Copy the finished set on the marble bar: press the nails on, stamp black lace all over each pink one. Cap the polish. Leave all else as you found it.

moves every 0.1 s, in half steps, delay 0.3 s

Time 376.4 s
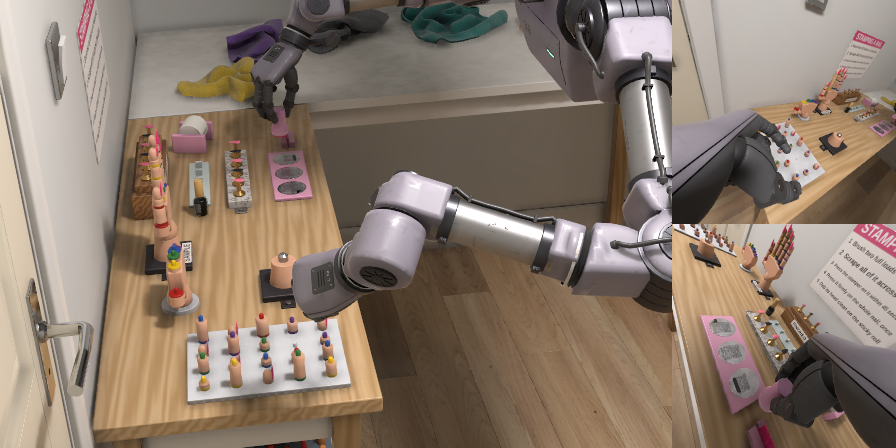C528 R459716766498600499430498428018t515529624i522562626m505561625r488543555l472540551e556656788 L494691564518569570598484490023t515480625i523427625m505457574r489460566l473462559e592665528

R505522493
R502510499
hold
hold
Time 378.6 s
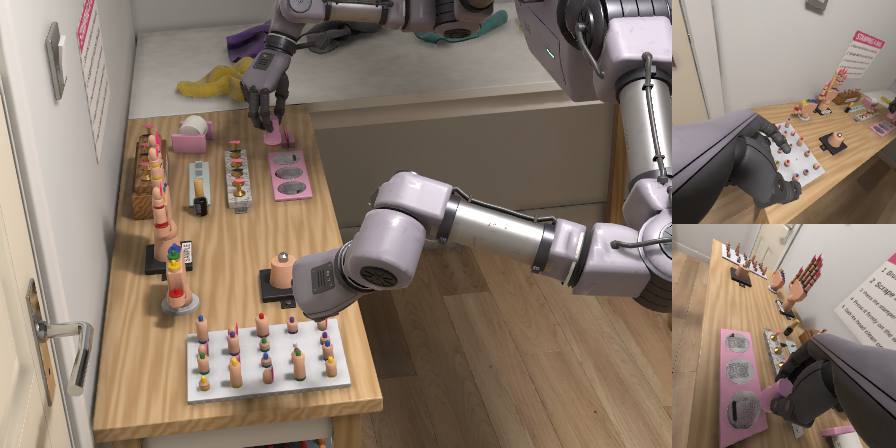C528 R456714757499600498445497417017t514529624i522562626m505561624r488543555l472540551e548668779 L494691564518569570598484490023t515480625i523427625m505457574r489460566l473462559e592665528

R458488503499594503500
R455488503501594502500
R455488503501596502500
R458488503501592502500
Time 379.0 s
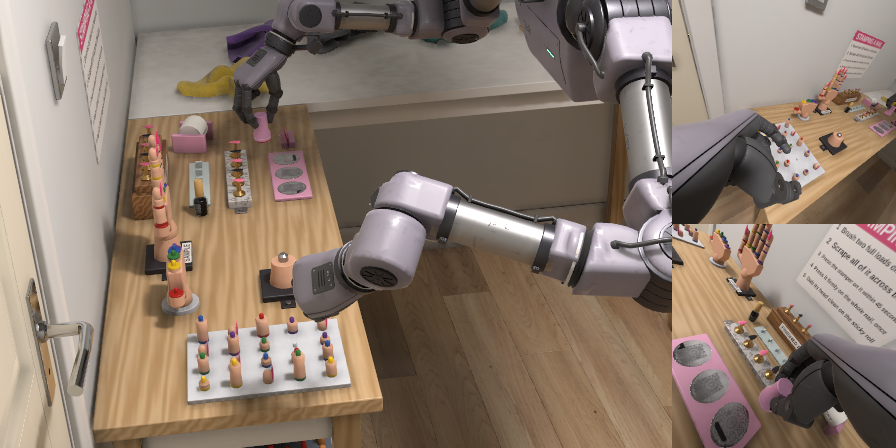C528 R449713758499600499412498453017t515529624i522562626m505561625r488543555l472540551e551672777 L494691564518569570598484490023t515480625i523427625m505457574r489460566l473462559e592665528

R463488503503586501500
R470492501502566499500
R479496500502546499500
R491514501502522499500
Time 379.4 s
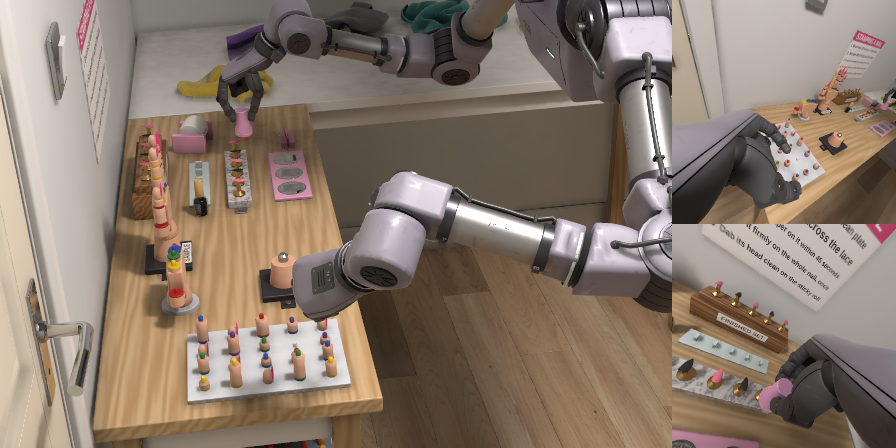C528 R440710759497600499402497520017t515529624i522562626m505561625r488543555l472540551e544686758 L494691564518569570598484490023t515480625i523427625m505457574r489460566l473462559e592665528

R498528501
R503530501
R502524499
R502514499
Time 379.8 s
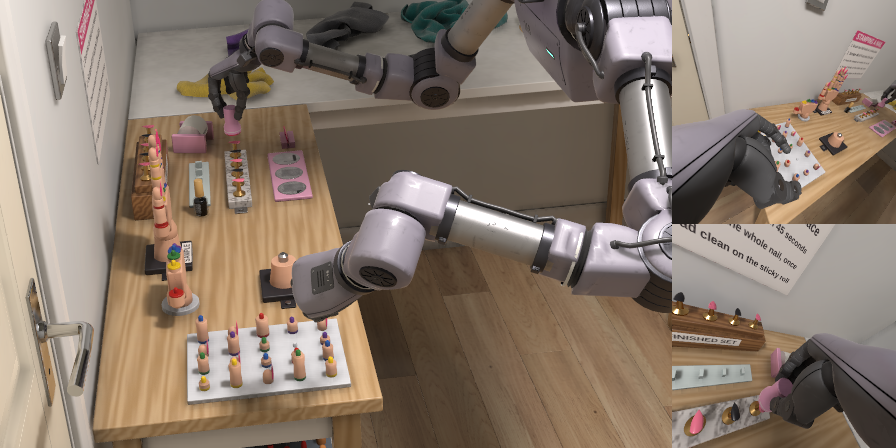C528 R435710759497600501415497552017t515529624i522562626m505561625r488543555l472540551e535690744 L494691564518569570598485490023t515480625i523427625m505457574r489460566l473462559e592665528

hold
hold
Rt504532488i498480492m500488495
hold
